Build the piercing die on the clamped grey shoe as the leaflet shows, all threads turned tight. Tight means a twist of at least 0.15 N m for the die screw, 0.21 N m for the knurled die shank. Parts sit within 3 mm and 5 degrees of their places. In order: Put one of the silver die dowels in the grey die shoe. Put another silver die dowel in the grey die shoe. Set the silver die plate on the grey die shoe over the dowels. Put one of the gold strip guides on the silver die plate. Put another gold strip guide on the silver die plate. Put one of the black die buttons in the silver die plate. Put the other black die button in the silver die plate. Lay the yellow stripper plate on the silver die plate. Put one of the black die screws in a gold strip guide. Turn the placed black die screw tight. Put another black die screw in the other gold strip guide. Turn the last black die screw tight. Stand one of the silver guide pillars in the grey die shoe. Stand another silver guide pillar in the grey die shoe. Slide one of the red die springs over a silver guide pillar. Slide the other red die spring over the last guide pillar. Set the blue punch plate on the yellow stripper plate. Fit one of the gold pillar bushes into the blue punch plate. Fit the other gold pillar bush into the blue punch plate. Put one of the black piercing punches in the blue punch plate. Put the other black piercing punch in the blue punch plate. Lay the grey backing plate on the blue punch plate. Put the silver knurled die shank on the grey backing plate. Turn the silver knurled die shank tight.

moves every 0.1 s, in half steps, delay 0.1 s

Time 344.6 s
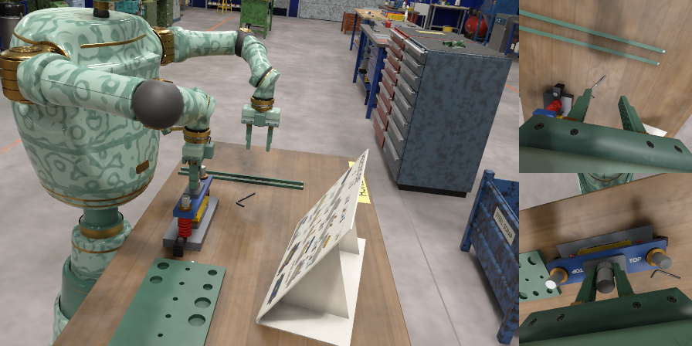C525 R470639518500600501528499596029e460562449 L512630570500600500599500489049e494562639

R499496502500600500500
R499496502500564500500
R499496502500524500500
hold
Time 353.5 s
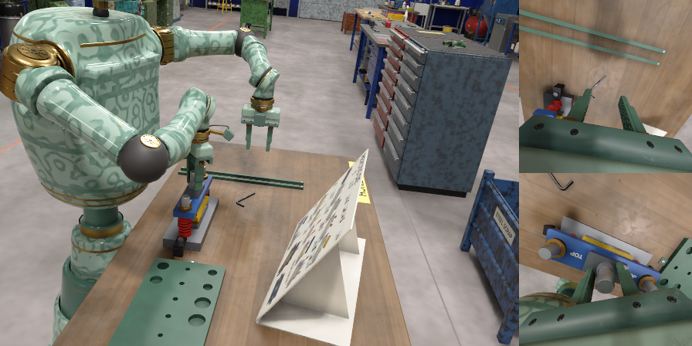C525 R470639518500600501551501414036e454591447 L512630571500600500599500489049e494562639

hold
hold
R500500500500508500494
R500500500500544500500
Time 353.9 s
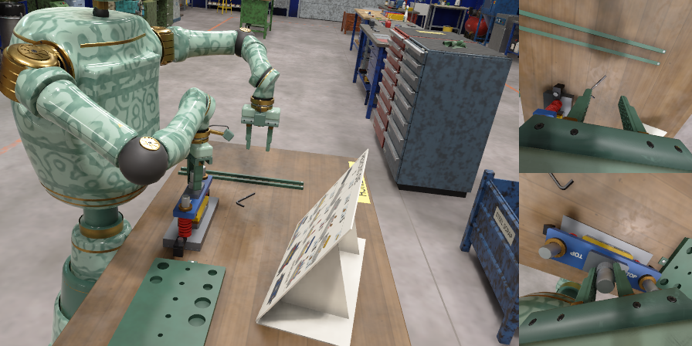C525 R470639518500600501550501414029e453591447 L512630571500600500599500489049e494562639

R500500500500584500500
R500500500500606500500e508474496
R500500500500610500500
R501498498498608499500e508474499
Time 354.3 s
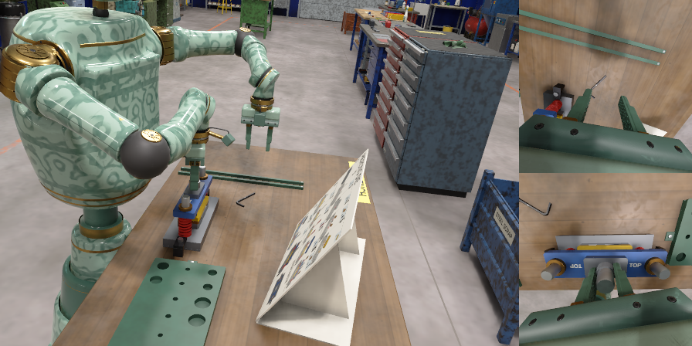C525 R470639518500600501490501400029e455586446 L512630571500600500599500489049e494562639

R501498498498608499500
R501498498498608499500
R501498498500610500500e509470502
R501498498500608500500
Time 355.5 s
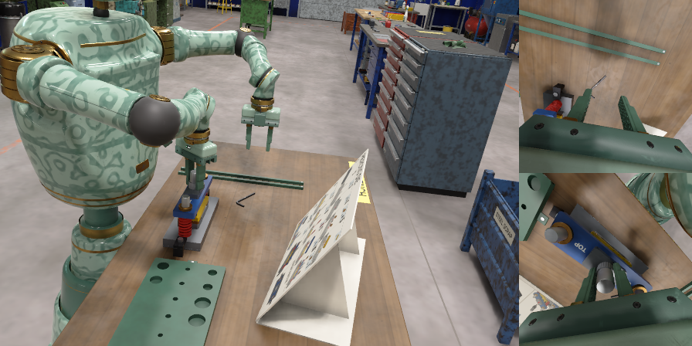C525 R470639518500600501441499580028e460568447 L512630571500600500599500489049e494562639

R498498499500608500500e503476505
R497498500499608502500
R497498500499610502500
R499498502500610500500e504470508
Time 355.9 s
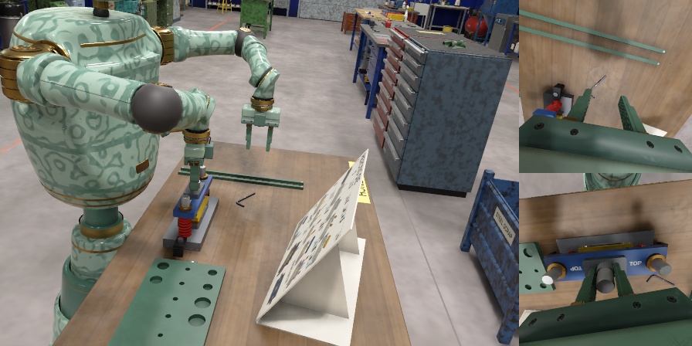C525 R470639518500600501517499599028e460562449 L512630570500600500599500489049e494562639

R499498502500600500500
R499498502500564500500
hold
hold
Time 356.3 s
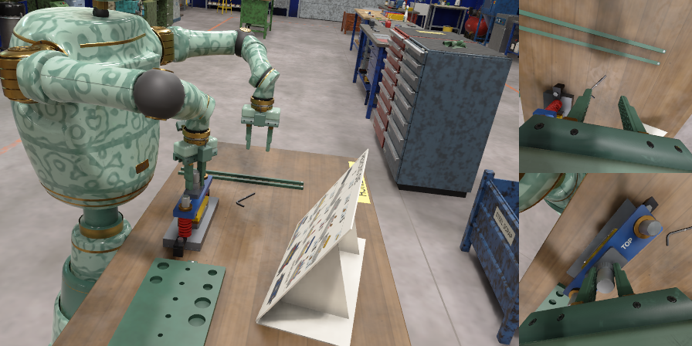C525 R470639518500600501569499573028e461558450 L512630570500600500599500489049e494562639

hold
R499496502500456500510
R499498502500410500500e498526493
R497498500500392500500
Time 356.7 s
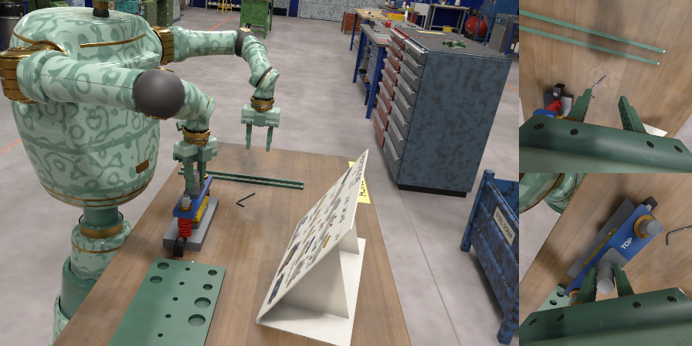C525 R470639518500600501552499586038e460561449 L512630571500600500599500489049e494562639

R498500499500392500500
R500500500500392500500
R500500500498392499500e497532495
R498500499498392499500
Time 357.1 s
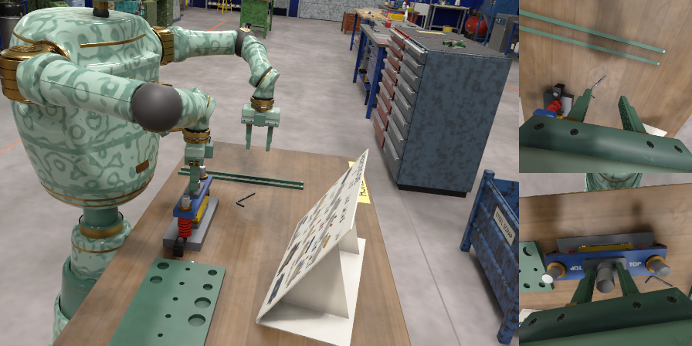C525 R470639518500600501474499597038e460567448 L512630571500600500599500489049e494562639

R498500499500392500500
R500500500500392500500
R500500500500392500500
R500500500500392500500e494530498
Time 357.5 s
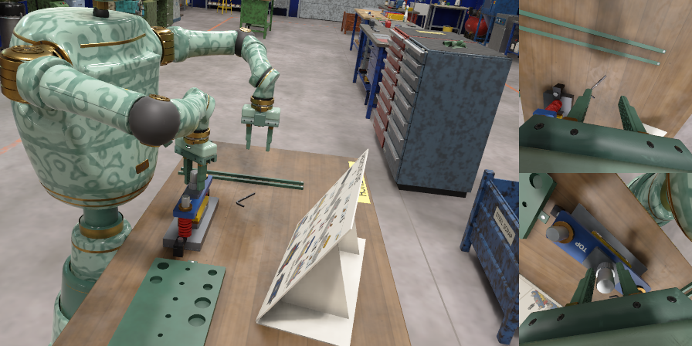C525 R470639518500600501412500548038e459572447 L512630571500600500599500489049e494562639

R498500499500392500500
R498500499500392500500
R499500502500392500500
R500500500500392500500e493532502
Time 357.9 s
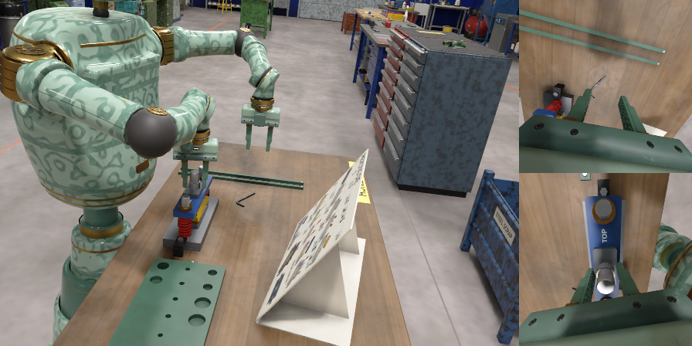C525 R470639518500600501405500470038e457578446 L512630571500600500599500489049e494562639

R500500500500392500500
R498500499501392498500
R497500500501392498500
R498500499501392498500
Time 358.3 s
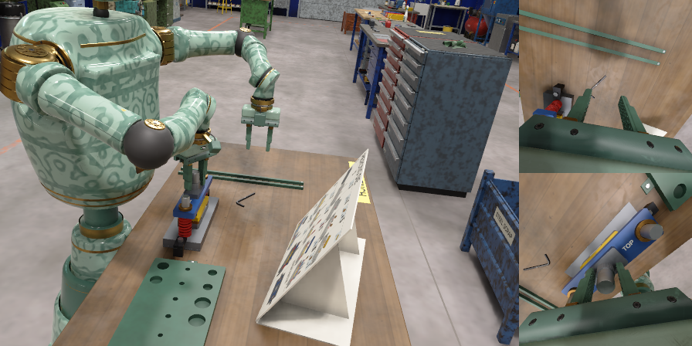C525 R470639518500600501446501416038e456583446 L512630571500600500599500489049e494562639

R500500500500392500500e492532504
R500500500500392500500
R499500502500400500500
R497500500500436500500
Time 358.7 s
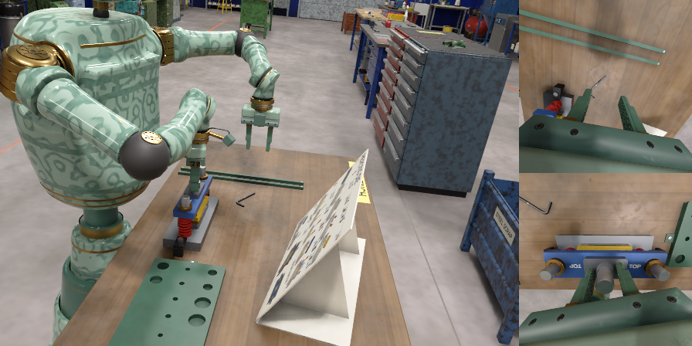C525 R470639518500600501532501405038e454590447 L512630571500600500599500489049e494562639

hold
hold
R500500500500500500485
hold
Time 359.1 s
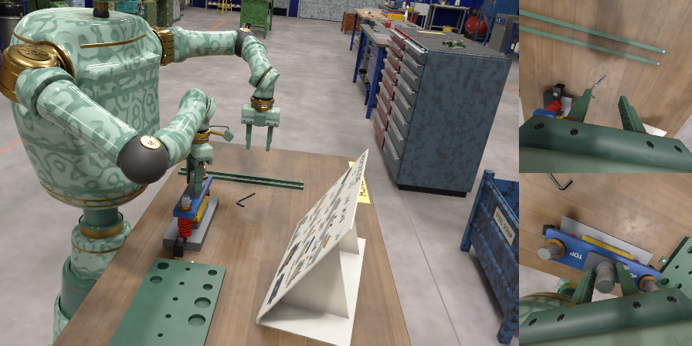C525 R470639518500600501549501413038e454591447 L512630571500600500599500489049e494562639

hold
hold
R500498500500508500500
R500498500500546500493
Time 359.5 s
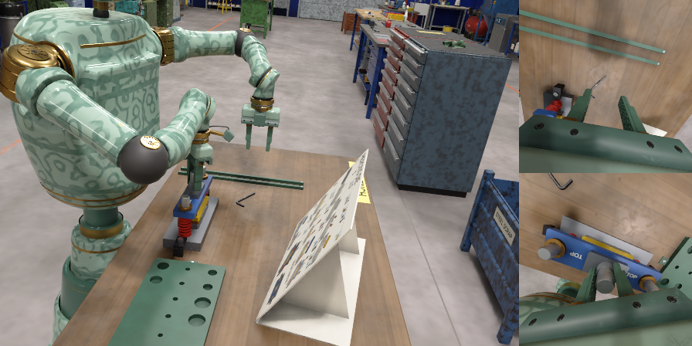C525 R470639518500600501549501413029e454591447 L512630571500600500599500489049e494562639

R500498500498586499504e505482497
R500498500498604499500
R500498500498608499500
R501498498498608499500e510470497
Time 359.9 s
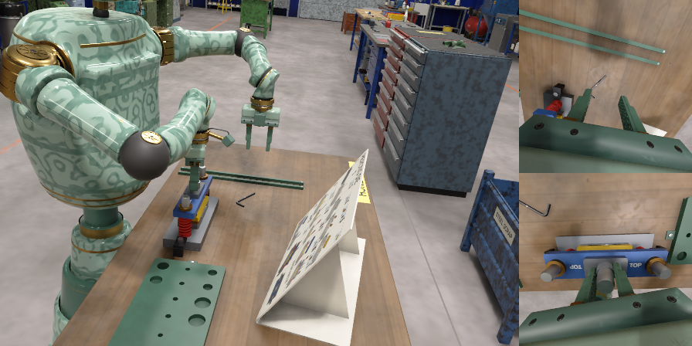C525 R470639518500600501500501400029e455588447 L512630571500600500599500489049e494562639

R501498498498608499500
R501498498498608499500
R501498498498610499500e507472501
R501498498497608500500
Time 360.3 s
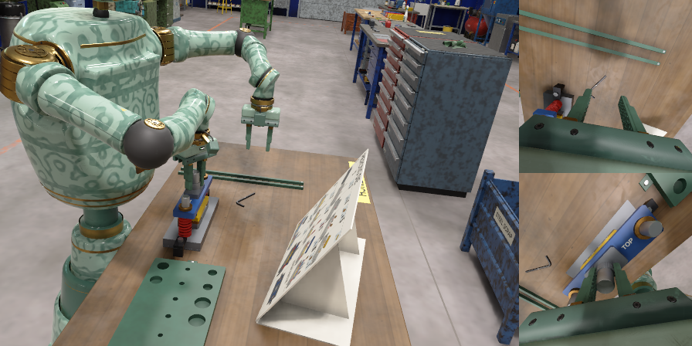C525 R470639518501600502421501439029e457580446 L512630571500600500599500489049e494562639

R500498497497608500500
R498498499499608502500e508472503
R498498499499608502500
R498498499500608500500
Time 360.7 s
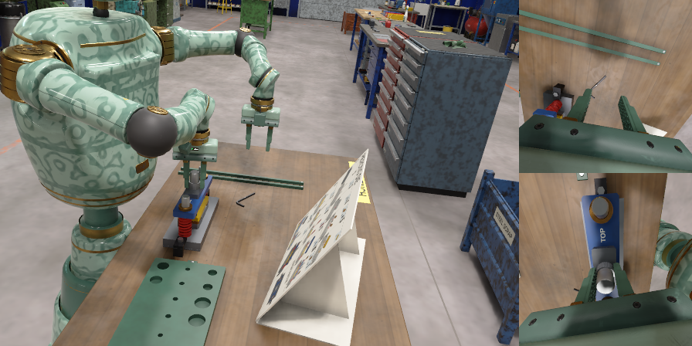C525 R470639518501600501401500514029e458574447 L512630571500600500599500489049e494562639

R498498499500610500500e506472505
R498498499499608502500
R498496499499608502500
R498496499500610500500e503474505
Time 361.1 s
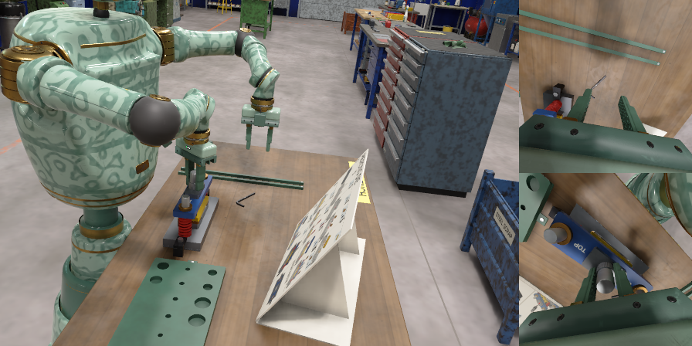C525 R470639518500600501441499581029e460568448 L512630571500600500599500489049e494562639

R498496499500610500500
R497498500500610500500
R500500500500488500500
hold
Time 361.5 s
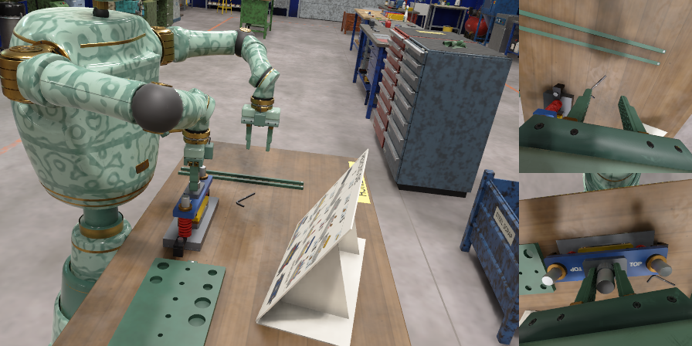C525 R470639518500600501508499600030e460564448 L512630571500600500599500489049e494562639

hold
hold
hold
R498500499500532500500e500498500
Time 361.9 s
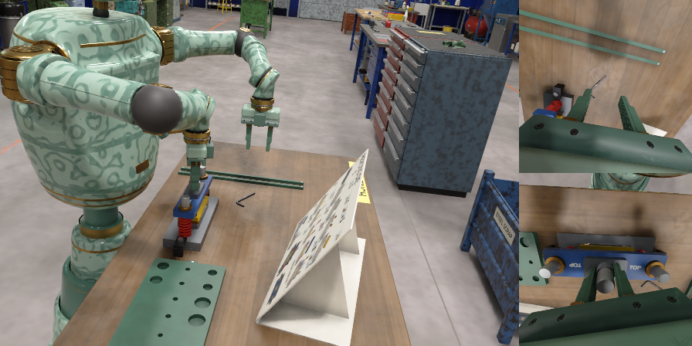C525 R470639518500600501482499598029e460565448 L512630571500600500599500489049e494562639

R498500499500566500500
R500500500500582500500
R500498500500582500500
R500498500500582500500e502482504
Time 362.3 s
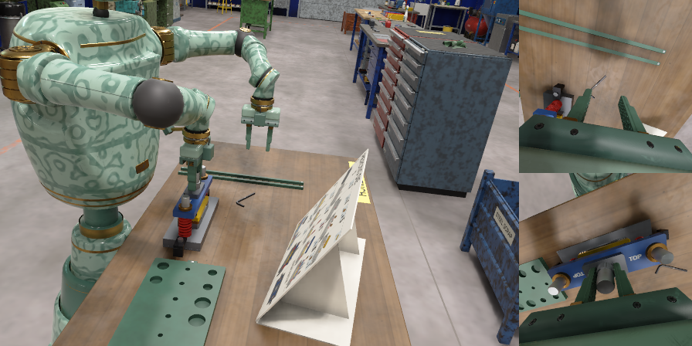C525 R470640518500600501534499594029e460562449 L512630571500600500599500489049e494562639

R499498502500578500500
R500498500500552500500
hold
hold
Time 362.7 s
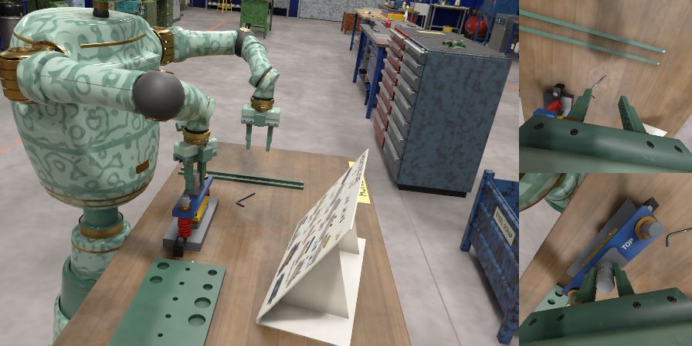C525 R470640518500600501565499576029e461559450 L512630570500600500599500489049e494562639

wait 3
R499498502
hold
hold
R499498502500500500510
hold
hold
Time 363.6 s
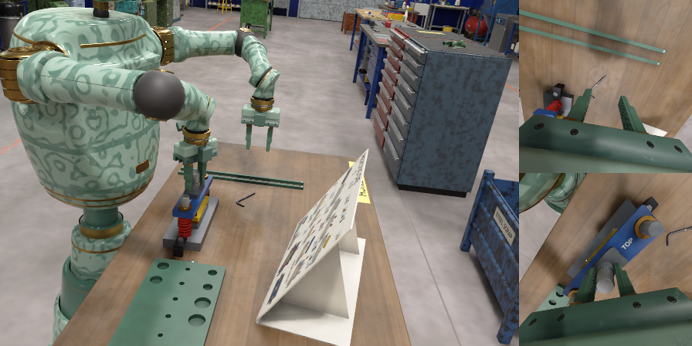C525 R470639518500600501566499575039e461559450 L512630571500600500599500489049e494562639

hold
hold
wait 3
R497478500
R497458500
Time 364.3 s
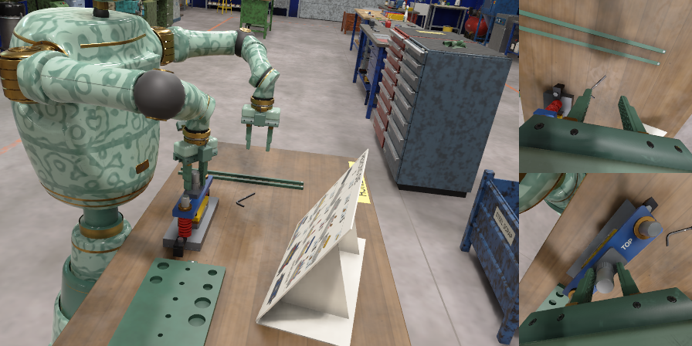C525 R470639518500600501566499575039e461558450 L512630571500600500599500489049e494562639

R500446500
R498444499
R491442483e485464480
R484440462500500500515
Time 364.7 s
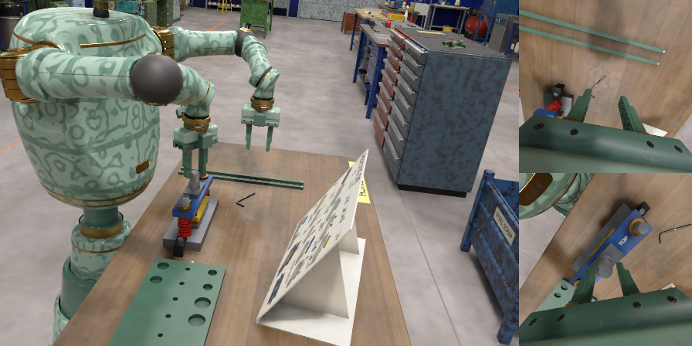C525 R469628518500600501566499575039e458549448 L512630571500600500599500489049e494562639

R475448435
R469456414500500500524
R463462405
R462466406499500502505
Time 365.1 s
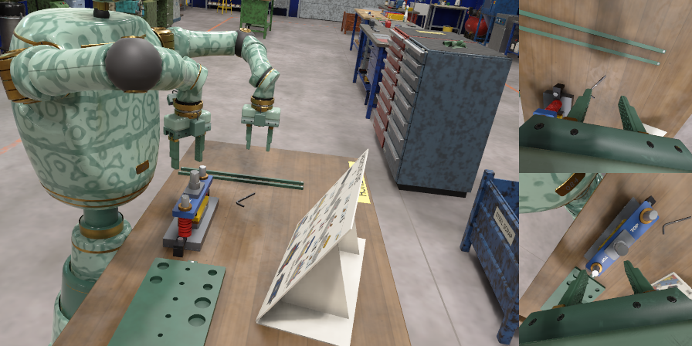C525 R464617503501600502566498575065e446542431 L512630571500600500599500489049e494562639

R470474422
R478482444e448498453
R488492470e473504476
R496498489
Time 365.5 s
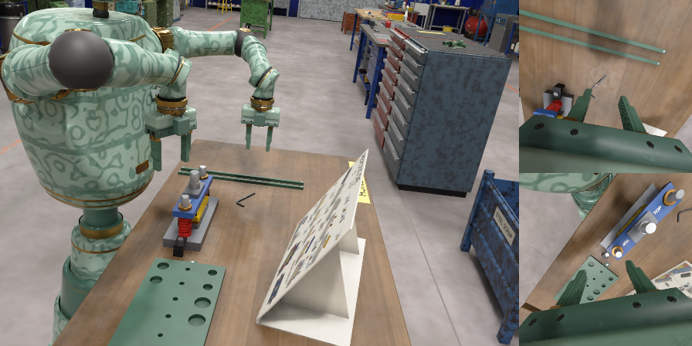C525 R459612488501600502566498575070e434541420 L512630570500600500599500489049e494562639

R498500499
hold
hold
hold
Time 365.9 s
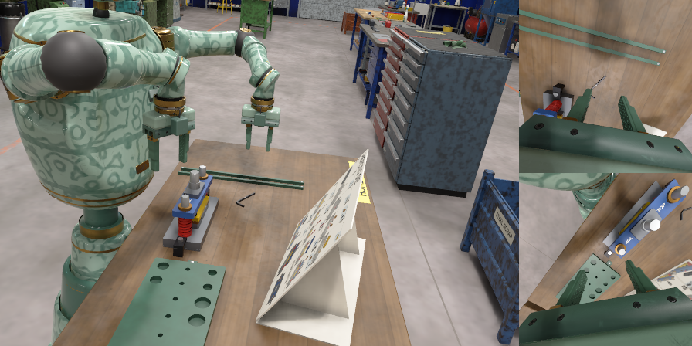C525 R458612488500600501566499575070e434541421 L512630571500600500599500489049e494562639

hold
hold
hold
hold
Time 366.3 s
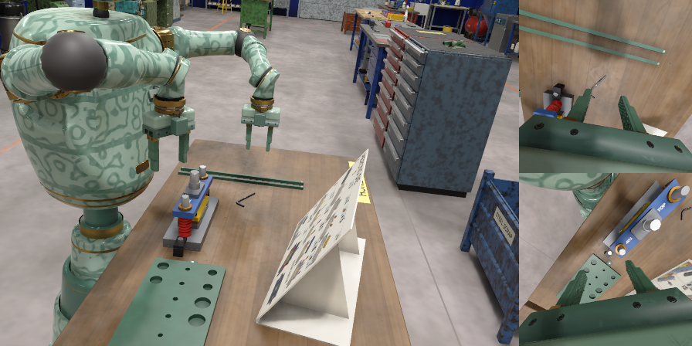C525 R458612488500600501566499575070e434541421 L512630571500600500599500489049e494562639

hold
hold
hold
hold
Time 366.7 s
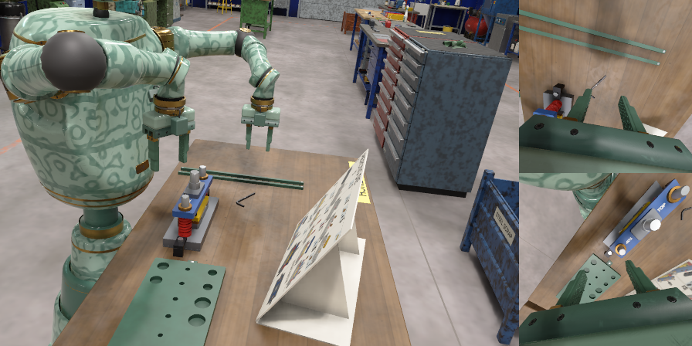C525 R458612488500600501566499575070e434541421 L512630571500600500599500489049e494562639

done
